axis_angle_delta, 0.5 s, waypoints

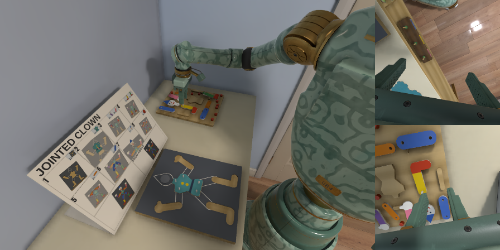R 237 -590 104, 0 0 -100, 77 64 0, 35. L 412 120 178, 0 0 -100, 0 100 0, 110. Base. Camera 596 7 603, -39 -61 -69, -85 53 1

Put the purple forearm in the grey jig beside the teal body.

right position: -9.7 -18.1 -1.9; rotation: -0.05 0.26 -0.96 1.7; gripper: 2.9
left position: 0.0 0.0 0.0
base: 0.0 0.0 0.0
